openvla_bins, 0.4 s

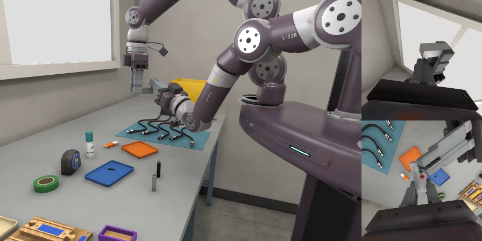R -153 -107 791, -9 95 28, 43 29 -86, 26. L -91 -131 790, -64 -59 49, -69 17 -70, 4. Camera 392, 6 -96 -29

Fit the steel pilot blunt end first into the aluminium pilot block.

128 128 128 128 128 128 42 128 131 129 128 128 128 15
